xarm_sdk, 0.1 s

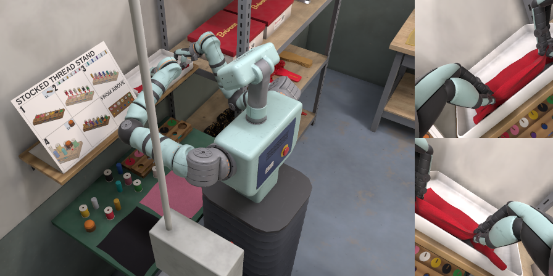R 527 -199 473, 21 29 -93, 97 1 23, 0, tips 13 33 105, 18 42 106, 2 40 105. L 521 -74 473, 17 -21 -96, -98 0 -17, 0, tips 14 -33 105, 18 -42 105, 4 -38 105. Base. Camera -525 885 1544, 45 -55 -71, -79 -62 -2
right.set_servo_cartesian([527.1, -198.6, 473.4, 166.4, -16.2, 94.3])
right.set_gripper_position(0)
right.move_thumb(12.6, 33.4, 104.8)
right.move_index(17.8, 42.2, 105.5)
right.move_middle(1.9, 39.6, 104.8)
left.set_servo_cartesian([521.2, -73.9, 472.9, -169.8, -11.8, -91.9])
left.set_gripper_position(0)
left.move_thumb(13.6, -33.4, 105.4)
left.move_index(17.6, -42.2, 105.5)
left.move_middle(3.8, -37.8, 105.4)
base.move(0.0, 0.0, 0.0)

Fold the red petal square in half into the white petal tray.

right.set_servo_cartesian([527.3, -199.0, 472.9, 166.4, -15.8, 94.3])
right.move_thumb(14.1, 42.9, 100.3)
right.move_index(17.3, 39.1, 103.0)
right.move_middle(3.4, 43.1, 103.8)
left.set_servo_cartesian([520.3, -74.2, 472.4, -169.8, -11.9, -91.9])
left.set_gripper_position(5)
left.move_thumb(14.1, -43.9, 99.4)
left.move_index(17.1, -38.7, 102.5)
left.move_middle(3.3, -41.8, 103.4)
base.move(-0.1, 0.0, 0.0)
